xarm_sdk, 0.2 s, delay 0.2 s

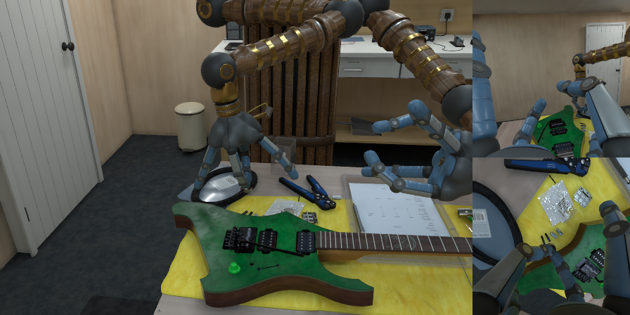R 599 -68 1010, 2 20 -98, 100 -2 2, 1, tips 0 -10 178, 120 0 176, 0 10 178, -129 0 171. L 798 203 1215, -12 -97 23, -73 24 64, 36, tips 0 28 179, 145 0 159, 0 -28 179, -145 0 159. Camera 1503 80 1532, -88 -17 -45, -17 99 -4
right.set_servo_cartesian([598.7, -68.1, 1010.1, 179.0, -11.4, 89.2])
right.set_gripper_position(4)
right.move_thumb(0.0, -10.1, 178.3)
right.move_index(120.0, 0.0, 175.6)
right.move_middle(0.2, 10.4, 178.4)
right.move_ring(-128.8, 0.0, 171.3)
left.set_servo_cartesian([798.4, 202.7, 1215.1, 69.9, -47.2, 8.1])
left.set_gripper_position(156)
left.move_thumb(0.0, 27.9, 178.7)
left.move_index(144.8, 0.0, 158.7)
left.move_middle(0.0, -27.6, 178.6)
left.move_ring(-144.9, 0.0, 158.7)

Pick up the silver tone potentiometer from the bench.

right.set_servo_cartesian([662.4, -16.0, 1083.5, 178.2, -34.2, 87.5])
right.set_gripper_position(0)
right.move_thumb(0.0, -3.0, 174.2)
right.move_index(118.7, 0.0, 176.3)
right.move_middle(0.1, -0.9, 171.5)
right.move_ring(-129.9, 0.0, 170.3)
left.set_servo_cartesian([798.9, 202.3, 1214.9, 69.9, -47.2, 8.0])
left.set_gripper_position(157)
left.move_thumb(0.0, 28.2, 178.6)
left.move_index(145.5, 0.0, 158.5)
left.move_middle(0.0, -27.9, 178.8)
left.move_ring(-146.4, 0.0, 157.8)
